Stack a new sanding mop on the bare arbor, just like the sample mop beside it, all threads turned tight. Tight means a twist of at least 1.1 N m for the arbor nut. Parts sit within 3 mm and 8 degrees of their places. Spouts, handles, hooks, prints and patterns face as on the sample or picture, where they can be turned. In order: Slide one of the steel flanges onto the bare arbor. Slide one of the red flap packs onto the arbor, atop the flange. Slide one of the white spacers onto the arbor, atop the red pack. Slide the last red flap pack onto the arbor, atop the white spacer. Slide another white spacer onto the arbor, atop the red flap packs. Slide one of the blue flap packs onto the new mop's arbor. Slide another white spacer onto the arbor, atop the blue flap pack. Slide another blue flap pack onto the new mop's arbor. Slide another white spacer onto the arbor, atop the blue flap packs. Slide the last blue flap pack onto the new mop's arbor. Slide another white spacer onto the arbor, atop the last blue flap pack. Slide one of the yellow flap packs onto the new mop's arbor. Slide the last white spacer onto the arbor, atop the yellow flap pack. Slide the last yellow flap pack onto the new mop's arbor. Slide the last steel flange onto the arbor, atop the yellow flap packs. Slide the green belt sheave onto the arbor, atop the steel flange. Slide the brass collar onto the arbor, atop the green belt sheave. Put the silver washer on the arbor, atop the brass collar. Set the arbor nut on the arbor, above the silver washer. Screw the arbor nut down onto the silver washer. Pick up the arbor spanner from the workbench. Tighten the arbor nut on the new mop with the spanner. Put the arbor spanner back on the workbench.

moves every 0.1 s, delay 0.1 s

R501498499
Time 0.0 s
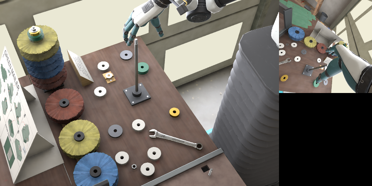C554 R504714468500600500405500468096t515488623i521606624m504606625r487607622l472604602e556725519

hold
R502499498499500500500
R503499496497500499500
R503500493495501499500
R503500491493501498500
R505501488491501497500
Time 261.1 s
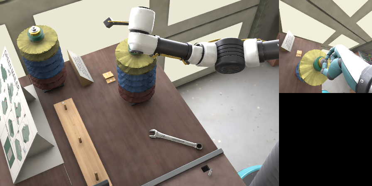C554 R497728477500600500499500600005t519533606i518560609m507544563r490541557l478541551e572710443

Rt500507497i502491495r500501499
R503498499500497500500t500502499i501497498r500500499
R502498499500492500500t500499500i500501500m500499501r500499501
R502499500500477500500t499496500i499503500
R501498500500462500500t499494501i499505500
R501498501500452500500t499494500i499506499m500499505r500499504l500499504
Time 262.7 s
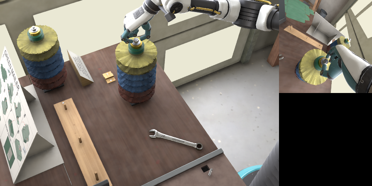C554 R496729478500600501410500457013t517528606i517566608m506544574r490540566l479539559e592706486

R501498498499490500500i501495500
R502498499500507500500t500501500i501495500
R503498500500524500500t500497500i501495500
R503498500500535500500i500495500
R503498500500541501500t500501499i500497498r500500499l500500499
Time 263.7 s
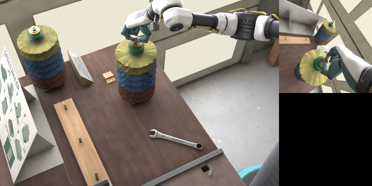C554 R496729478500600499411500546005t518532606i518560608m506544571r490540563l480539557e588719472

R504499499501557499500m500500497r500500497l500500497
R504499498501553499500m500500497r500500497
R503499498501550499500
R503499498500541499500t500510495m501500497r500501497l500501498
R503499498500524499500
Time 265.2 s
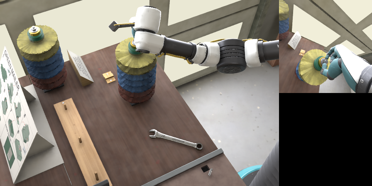C554 R497729478500600500465500594010t518529607i517564609m507544564r491540557l478540552e579719454

R500497500500451500500i500502499m500499507l500501504
R500498499500451500500m500500506r499500505l501499505
R500497499500451500500i500499500m499500504
R500497499499452500500m499501503r499501503l500499504
R500497499499452500500r500500502l500500502
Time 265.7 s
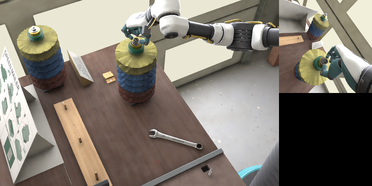C554 R497729478501600501409500542013t517528606i517567608m507543572r490540563l479539558e590718476

R500497499498453501500r500500502
R500497499498455501500
R500496500499456501500
R499497499499462500500t500504501i500495500
R499498498499471500500
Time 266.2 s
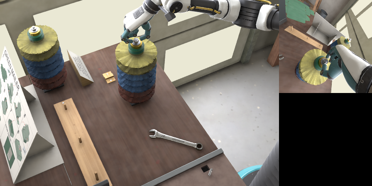C554 R496729478500600501410500456012t517528606i517567608m506544574r490540566l479539560e592706486

R501499498500484501500i501495500
R502498500501502501500i501494500
R503498501500519500500t500498500
R503498500500532500500t500497499i500494499
R503498500500540500500t500502498i500497498
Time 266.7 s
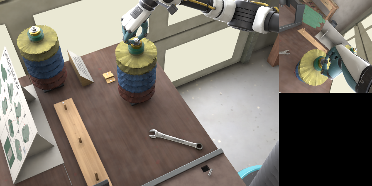C554 R496729478500600500414500449006t517531607i518560609m506544574r490540566l479539560e591706486

R503498500500545500500t501507497i501493496m500500497r500500497l500501498
R503499501500548500500t501511496i502489493l501500497
R503498500500550500500m500500497r500500497
R503498500500550500500t501509496i503487493m500500497r500500497l501501497
R503498500501550500500m500500497r500500497l501501498
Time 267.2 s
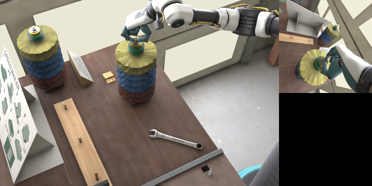C554 R496729478500600500403500524005t518532605i518561609m506544571r490540563l479539557e593714483

R503498500501550500500m500500497l500500498
R503499499500549500500m501500497r500500497l500500498
R503499498500550500500
R503499498501549499500t499510496m500500497r500501497l500501498
R502499498501545499500
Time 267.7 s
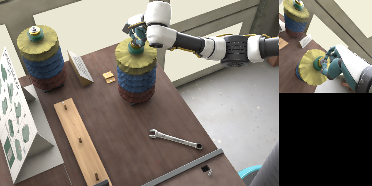C554 R497729478499600499465500594004t519532606i520560609m507544566r490540559l479540554e576716449

R502499498501530499500i500488493m500500497l500501498
hold
Rm500501498r500501499
R503499499500500500500
hold
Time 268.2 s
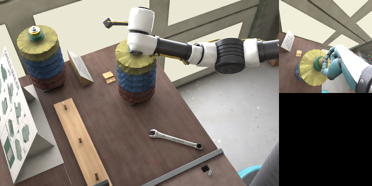C554 R497729477500600500499500600005t518533606i518560609m506544563r490541557l478541551e572710443

Rr499501499l500501499
R503499499500498500500t500505497i501493496r500501500
R503499499500496500500t500501500i500499500r500499500l500500501
R503499499500486500500t500498500i500502500r500499501l500499501
R502499500500470500500t500495501i500504500
